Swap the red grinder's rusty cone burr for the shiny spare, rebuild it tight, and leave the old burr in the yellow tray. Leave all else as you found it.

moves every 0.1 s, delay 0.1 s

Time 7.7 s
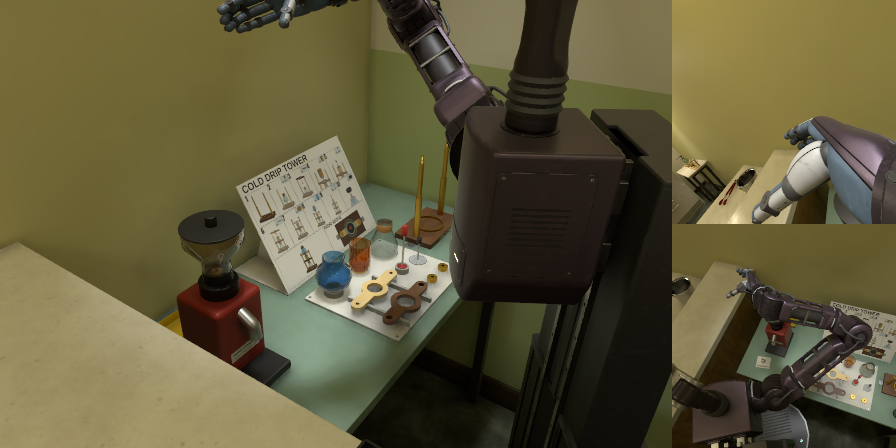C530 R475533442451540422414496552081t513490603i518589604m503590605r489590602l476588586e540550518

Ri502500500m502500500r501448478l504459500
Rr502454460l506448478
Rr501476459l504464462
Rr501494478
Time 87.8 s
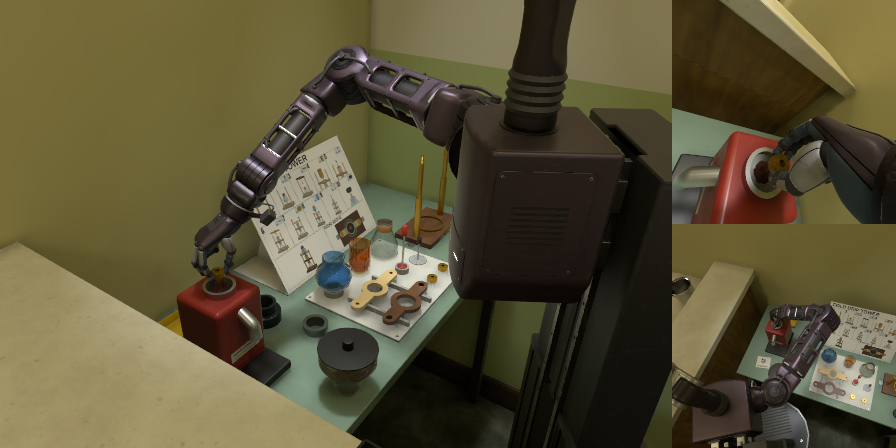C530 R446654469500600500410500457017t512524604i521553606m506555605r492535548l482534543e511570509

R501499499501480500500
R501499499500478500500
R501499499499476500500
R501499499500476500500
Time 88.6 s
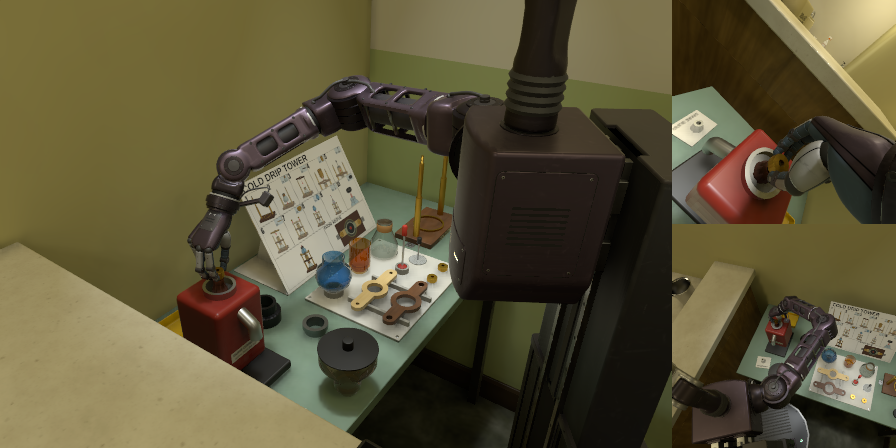C530 R445654469501600500459501409017t513524604i521553606m506554605r492535548l482534543e511586509

R501499499500448501500
R501499499500463500500e474500468
R502499498500475500500e480493475
R503500498501481500500e479483476
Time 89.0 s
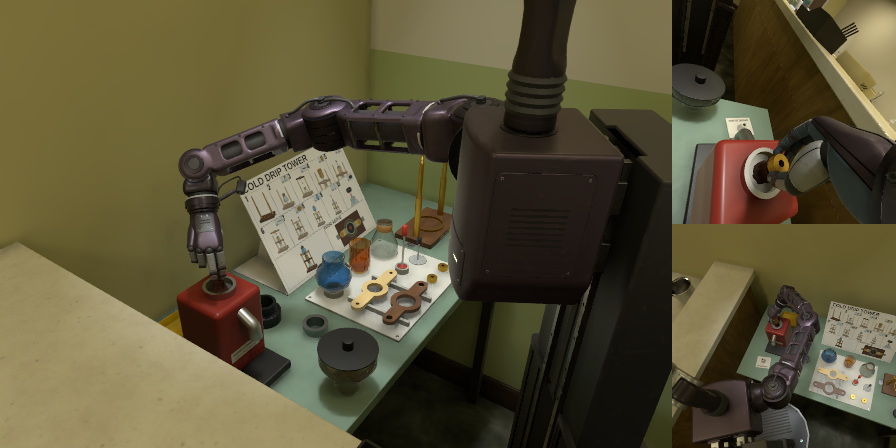C530 R445654469500600499526499403017t513523604i521553606m506554605r492535548l482534543e499590496

R502499499501485500500e481478475
R501498500501491500500t502519495m499494498r500501499l500501499
hold
hold
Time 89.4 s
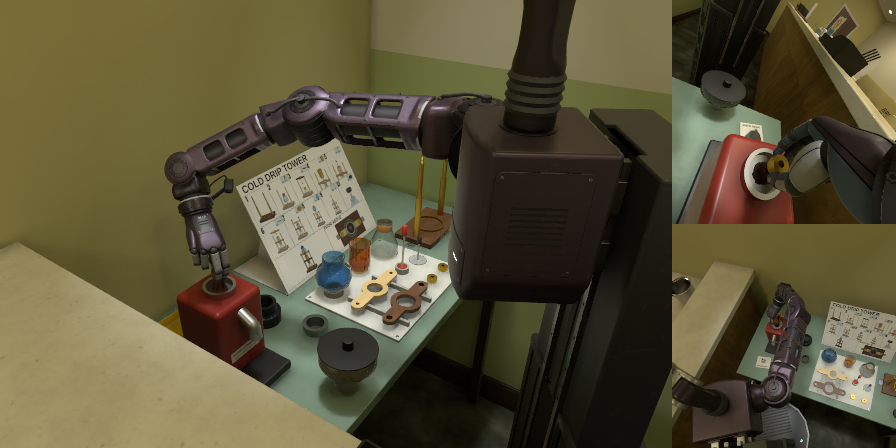C530 R445654468500600500545500411017t513523604i521552606m506553605r492536547l482535543e492583487

hold
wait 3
R502499499
hold
hold
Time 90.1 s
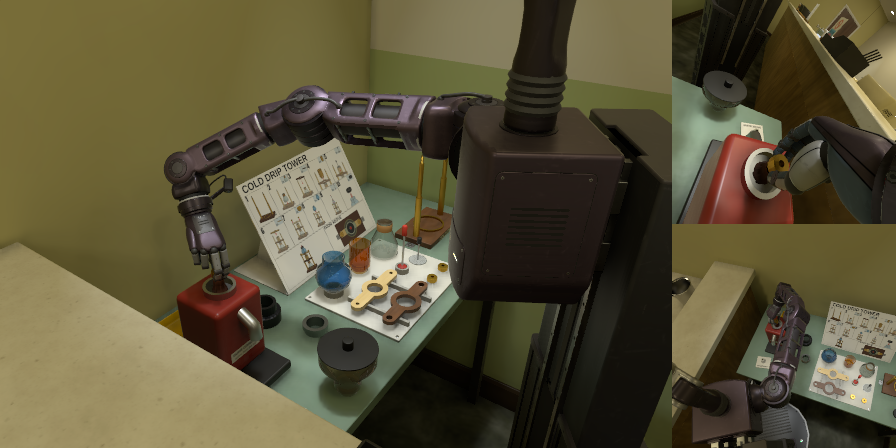C530 R446654469500600500545500411017t513523605i521553606m505553605r492536547l482535542e492583487

Rt501512497i498494498m500495498
R502499499500501500500t500503500i500498500m500499500
Rt500499500i500502500m500502500
R501499499500504500500t500497500i500504500m500504500
R501499499501515500500t501494499i500508499m500507499r500500501l500500501e512501518
R501499499501529500500m500506500r500499504l500499503e523502533
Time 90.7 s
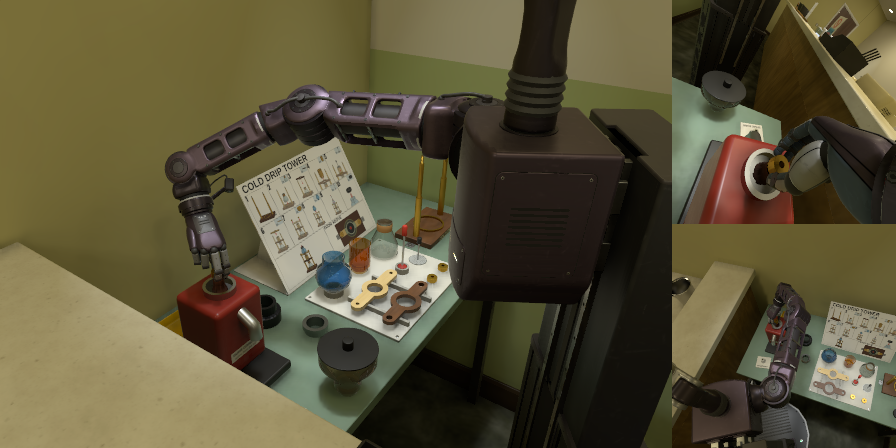C530 R446654469500600500543500410022t512521605i521555606m505556605r492536547l482535542e493583488

R502500500500543500500t500498500i500504500m500503500r500499503l501498505e533505544
R502499500500553501500i499501500r500498505l500499503
R501498500500557501500t500501500r500500503l501498503
R501498498500555501500r500500503l501499503
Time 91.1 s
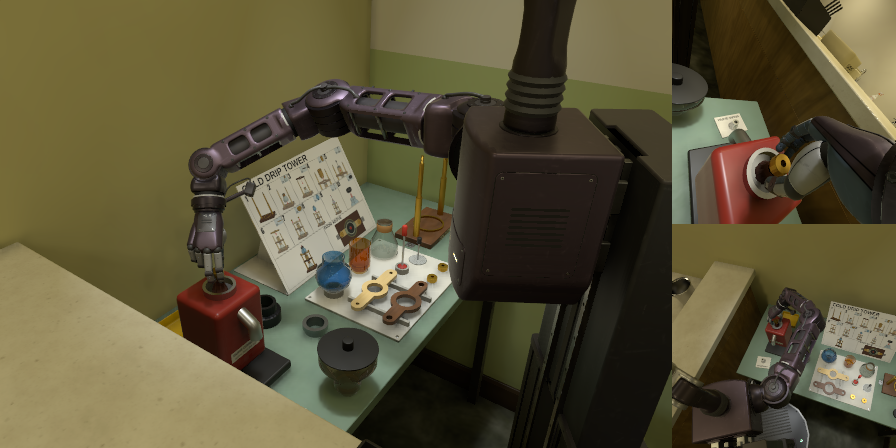C530 R446654469501600501492501400031t513517605i520561605m505561605r492535551l482534547e504584503

R501499497499542500500r500500502
R500499497499528500500
R500500499500519500500r500500501l500500501
R500500499500517500500r500500501
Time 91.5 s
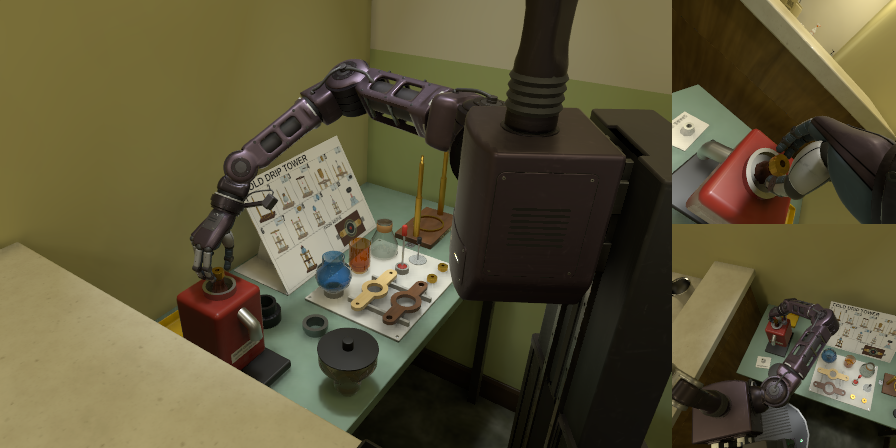C530 R446654469500600500438501422031t513518604i520561605m505561605r492534554l483533549e511576510

R501499499500517500500
R501499499500517500500r500499501e491476489
R501499499500516500500e493482491
R502499499500515500500e498493497
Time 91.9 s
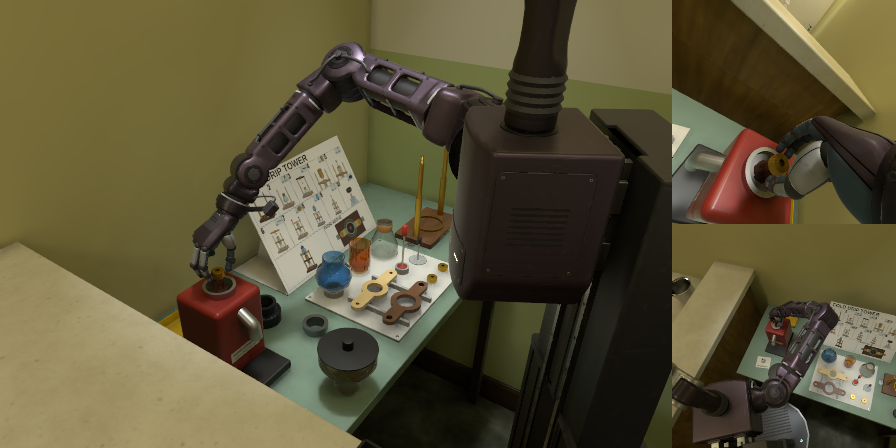C530 R446654469500600500421500438031t513518604i520561605m505561605r492534555l482533550e509568507

R502499498500515500500
R501500499500516500500
R500500499500516500500
R500499500500516500500
